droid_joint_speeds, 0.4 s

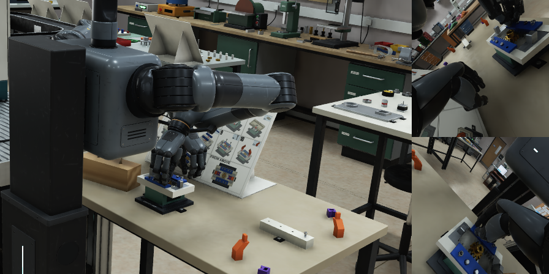R joints 82 37 -99 103 -57 84 56, 264 -26 92, -14 -2 -99, -95 -27 14, 0, tips 18 42 123, 25 60 126, 6 55 125, -13 41 61. L joints 78 64 -98 119 106 -31 -40, 444 60 46, 0 0 -100, 9 100 0, 19, tips 17 -29 123, 25 -64 125, 6 -64 125, -13 -41 67. Torso joints 703. Base. Camera -892 -1221 734, 71 64 -29, 69 -72 8

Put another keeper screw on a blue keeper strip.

[0.00, 0.00, 0.00, 0.00, 0.00, 0.00, 0.00, 0.80, -0.002, -0.030, 0.001, 0.003, 0.021, -0.002, 0.000, 0.029, -0.003, 0.000, -0.003, 0.007, 0.00, 0.00, 0.00, 0.00, 0.00, 0.00, 0.00, 0.80, 0.000, 0.000, 0.000, 0.000, 0.000, 0.000, 0.000, 0.000, 0.000, 0.000, 0.000, 0.000, 0.000, 0.000, 0.000, 0.000]
